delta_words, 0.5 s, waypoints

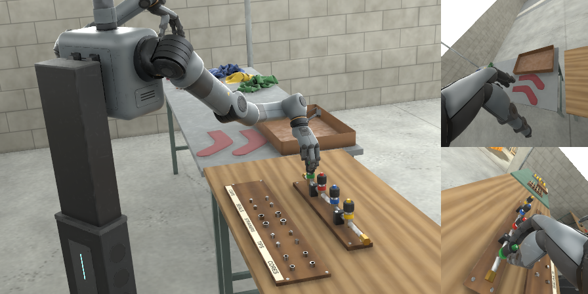R 271 737 1827, 0 100 -1, 21 -1 -98, 28, tips 12 24 124, 25 64 124, 6 71 125, -14 43 56. L -217 310 2185, 0 100 0, -61 0 -79, 96, tips 17 13 122, 29 -106 123, 6 -107 125, -18 -107 121. Base. Camera 841, -2 34 94, 100 7 0

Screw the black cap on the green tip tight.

R down 1 tipaway 0 open 13t504495499i501511501m500505499r500498508 L down 1 away 1 B500500501
